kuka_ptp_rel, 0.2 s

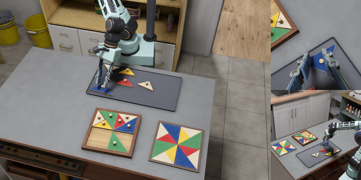R joints 105 25 118 123 129 -55 65, 459 -78 74, 42 -23 -88, -47 -88 0, 30. Torso joints 138. Camera 1375 163 1074, -66 -6 -75, -8 100 -1

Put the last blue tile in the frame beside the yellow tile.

PTP_REL {A1 2.30, A2 1.25, A3 2.45, A4 2.79, A5 -1.63, A6 -0.07, A7 2.85}
